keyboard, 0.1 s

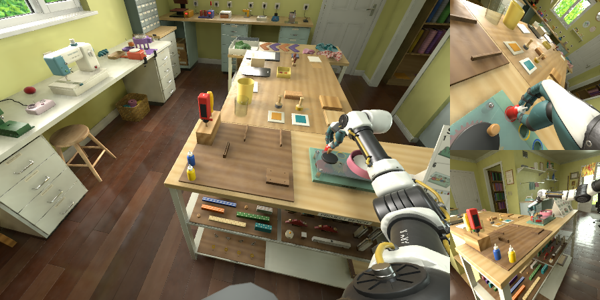R 450 542 617, 5 100 6, -10 -5 99, 10, tips 15 32 124, 23 59 125, 6 56 125, -10 43 56, -22 42 51. Base. Head -23 42. Camera 617, 0 69 73, 100 0 0

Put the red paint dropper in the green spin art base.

> z2 thumb 0 -3 0 index 0 3 0 middle 0 3 0
